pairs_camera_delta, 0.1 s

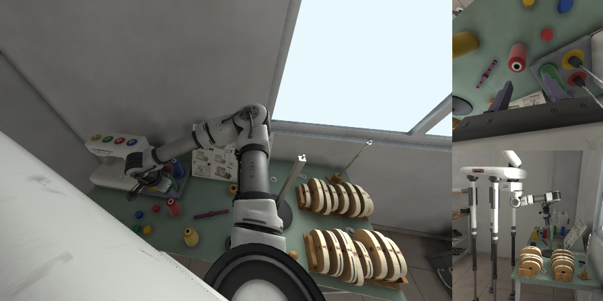R -252 173 642, 7 57 82, -90 -31 30, 63. Base. Head 29 46. Camera 1479, 0 -70 -72

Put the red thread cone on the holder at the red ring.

position x=+9 y=+22 z=-10 rotation rx=+0.6 ry=+0.1 rz=-0.4 | base forward=+0 left=+0 turn_left=+0.0
